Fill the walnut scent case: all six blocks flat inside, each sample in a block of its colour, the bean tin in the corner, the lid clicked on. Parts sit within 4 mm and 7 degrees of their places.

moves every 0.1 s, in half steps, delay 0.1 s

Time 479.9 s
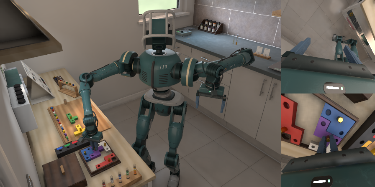C531 R420743501500600499405500531017e406661570 L579666486499600500408499540110e635618536

hold
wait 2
R500492500
R500482500
R499466502
R495454509
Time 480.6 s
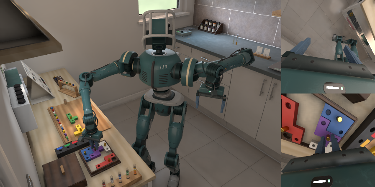C531 R420741501500600500405500531019e406660570 L579666486499600500408499540110e635618536

R479460530
R464476551500500500506
R444490576
R431496594
R428500604
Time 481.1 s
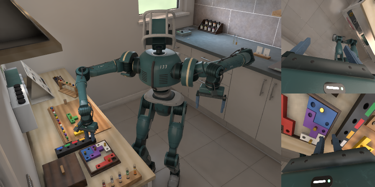C531 R410733514499600499405500531025e399656582 L579666486499600500408499540110e635619536

R428500604e471492607
R426500603e480492605
R426500603e488496606
R427502606e496500605
R425500604
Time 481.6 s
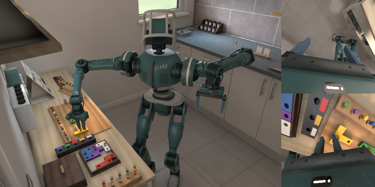C531 R390733542499600499405500531025e392654611 L579666486499600500408499540110e635618535

R425500604
R426500603
R426500603
R426500600
R434500591
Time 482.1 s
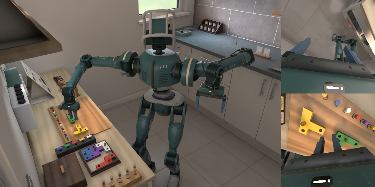C531 R370733570499600499405500531025e395655636 L579666486499600500408499540110e635618535

R445500579500500500500
R463504552
R481508525
R493506508
hold
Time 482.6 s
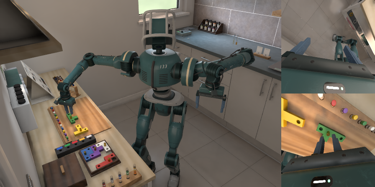C531 R360734585499600499405500531025e399655646 L579666486499600500408499540110e635618536

hold
R500504500
R501510498
R501520498
R501530498
R500536500
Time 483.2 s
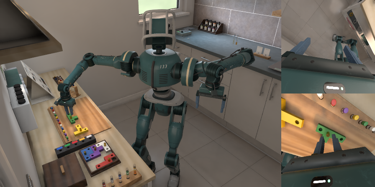C531 R360737585499600499405500531025e398655645 L579666486499600500408499540110e635618535

R500534500
R500524500
R500514500
hold
hold
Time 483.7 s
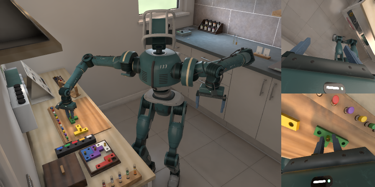C531 R360744585499600499405500531025e397656642 L579666486499600500408499540110e635618535

R500498500500502500474
hold
hold
hold
hold
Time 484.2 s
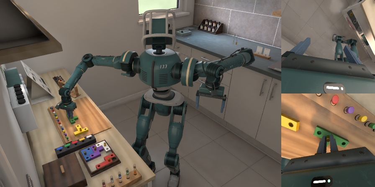C531 R360744585499600499405500532011e397656642 L579666486499600500408499540110e635618535

hold
R500494500
R501484498
R500462497500498500500
R504444495
R516436479500490500500
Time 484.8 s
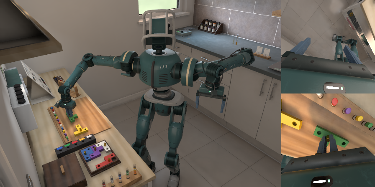C531 R360738584499600499405500531011e398656644 L579666486499600500408499540110e635618535

R531442461500480500500
R552462434501470498500
R569482414501460498500
R578494404500452500500
R581498401500450500500e479492426 Le498500499
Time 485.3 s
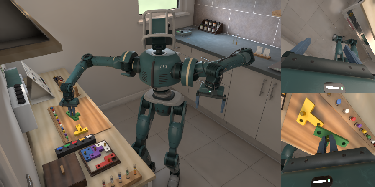C531 R373728569500600499400500506011e397655640 L579666486499600500408499540110e635618536

R582500399500452500500
R581498398500452500500
R582502399500452497500
R581500398498450499500
R581500398500450500500e507494392
